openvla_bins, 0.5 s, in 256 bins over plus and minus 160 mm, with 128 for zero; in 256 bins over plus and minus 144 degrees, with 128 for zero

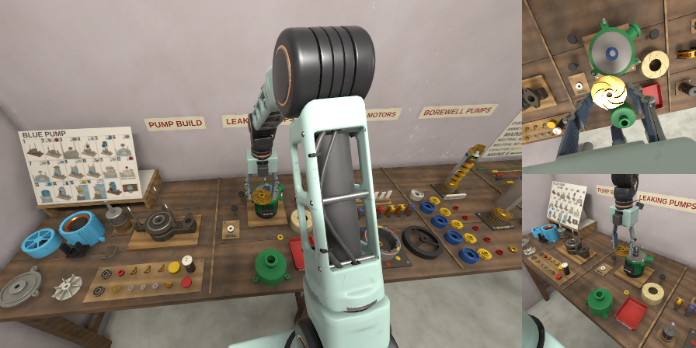R 3 71 776, 0 74 67, 100 -7 7, 74. Base. Camera 779, 0 -75 -66

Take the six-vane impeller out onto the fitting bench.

119 213 147 128 128 128 117 128 128 128
